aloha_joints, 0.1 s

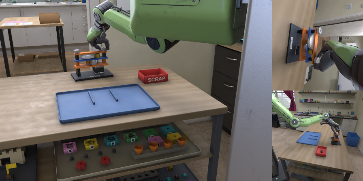R joints 35 28 69 -62 -34, 644 -496 985, 2 -69 -72, 98 15 -12, 9, tips 15 31 123, 15 68 125, 6 43 71, -10 40 63. Torso joints 785. Base. Camera -136 445 1245, 51 -78 -36, -84 -54 -1
[0.613, 0.482, 1.199, -1.080, -0.588, 0.10, 0.015, 0.031, 0.123, 0.015, 0.068, 0.125, 0.006, 0.043, 0.071, -0.010, 0.040, 0.063, 0.785, 0.000, 0.000, 0.000]

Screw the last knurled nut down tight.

[0.609, 0.481, 1.207, -1.086, -0.584, 0.00, 0.016, 0.042, 0.120, 0.017, 0.053, 0.121, 0.006, 0.043, 0.068, -0.010, 0.040, 0.061, 0.785, 0.000, 0.000, 0.000]
